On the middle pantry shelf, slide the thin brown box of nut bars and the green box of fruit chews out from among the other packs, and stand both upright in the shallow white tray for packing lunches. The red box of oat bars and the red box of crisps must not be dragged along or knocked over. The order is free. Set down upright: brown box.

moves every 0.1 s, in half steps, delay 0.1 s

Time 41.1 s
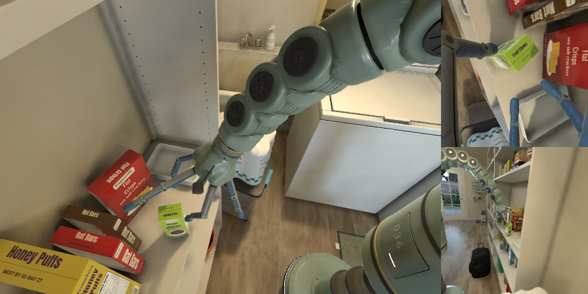C550 R479625311451587491482500598082t500453692i638455665m528538692r472538692l363455666e551518305

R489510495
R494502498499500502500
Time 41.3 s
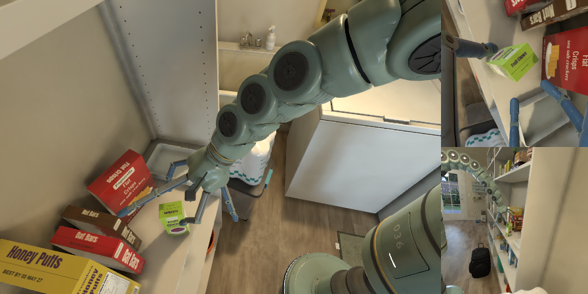C550 R477627310451587492482500598082t500453692i638455665m528538692r472538692l363455666e549520303

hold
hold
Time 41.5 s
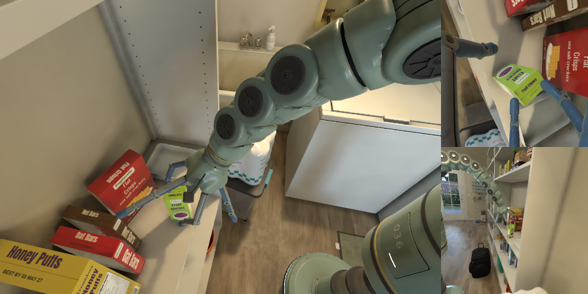C550 R476627310451587492482500598082t500453692i638455665m528538692r472538692l363455666e549521304

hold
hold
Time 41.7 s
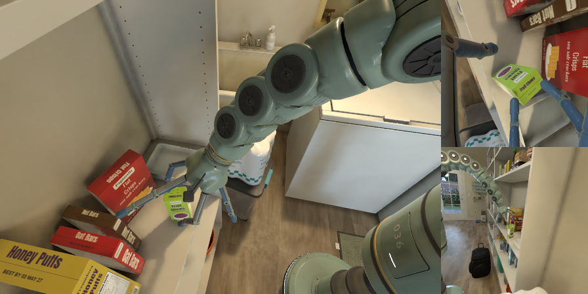C550 R476627310451587491483500598082t500453692i638455665m528538692r472538692l363455666e549521304

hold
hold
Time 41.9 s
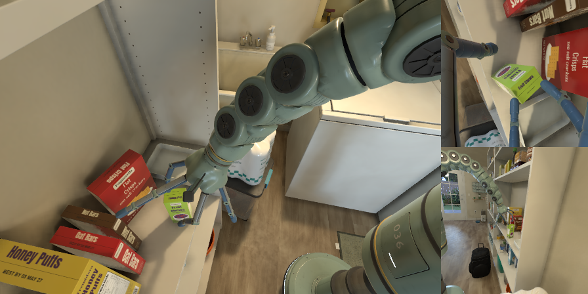C550 R476627310451587491483500598082t500453692i638455665m528538692r472538692l363455666e549521304

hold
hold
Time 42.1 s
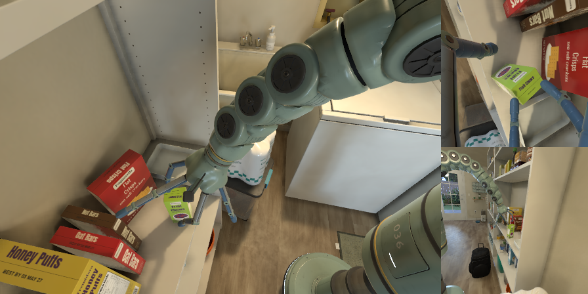C550 R476627310451587491483500598082t500453692i638455665m528538692r472538692l363455666e549521304

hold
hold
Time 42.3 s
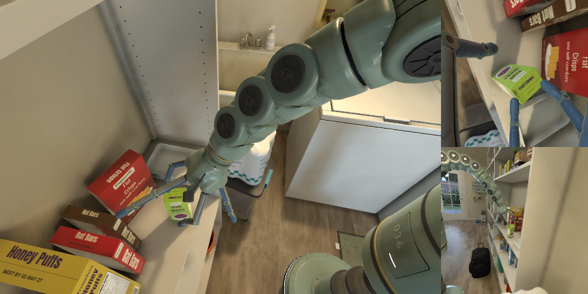C550 R476627310451587491483500598082t500453692i638455665m528538692r472538692l363455666e549521304

R504498512498502499500
R506496526498504499500
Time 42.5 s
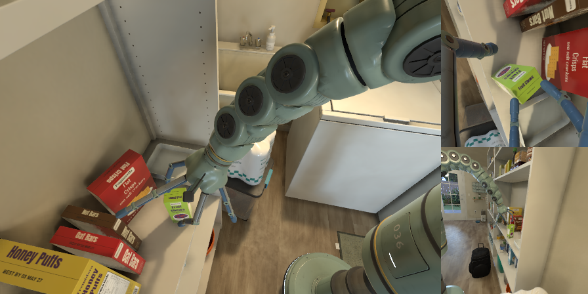C550 R476627310451587491482500598082t500453692i638455665m528538692r472538692l363455666e549521304

R509492540500504500500
R510492546500504500500
